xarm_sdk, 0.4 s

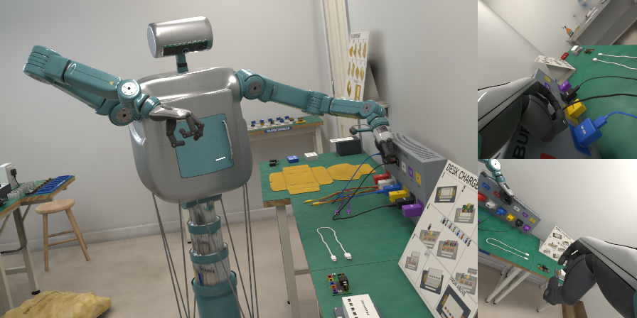R 423 -152 1172, 19 19 -96, 68 68 26, 18, tips 17 24 106, 17 70 108, 7 44 74. L 447 515 964, 27 -3 -96, -88 41 -26, 0, tips 21 -39 106, 20 -52 109, 7 -46 62. Base. Camera 1900 -671 1424, -90 40 -20, 43 89 -15
right.set_servo_cartesian([423.5, -151.8, 1171.5, 164.7, -0.1, 135.0])
right.set_gripper_position(157)
right.move_thumb(16.7, 23.9, 105.9)
right.move_index(16.9, 69.6, 107.6)
right.move_middle(6.6, 43.7, 73.9)
left.set_servo_cartesian([446.9, 514.8, 963.9, -164.8, 4.6, -113.6])
left.set_gripper_position(0)
left.move_thumb(20.7, -38.6, 106.4)
left.move_index(19.8, -52.3, 109.2)
left.move_middle(6.7, -45.7, 62.1)
base.move(0.0, 0.0, 0.0)

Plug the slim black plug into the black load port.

right.set_servo_cartesian([424.3, -150.5, 1171.4, 164.8, -0.1, 135.0])
right.set_gripper_position(162)
right.move_thumb(16.5, 23.7, 106.2)
right.move_index(16.7, 69.7, 107.6)
right.move_middle(6.6, 43.7, 74.0)
left.set_servo_cartesian([449.5, 518.5, 966.2, -164.5, 5.2, -113.2])
left.move_thumb(19.5, -53.4, 97.5)
left.move_index(21.7, -37.8, 97.8)
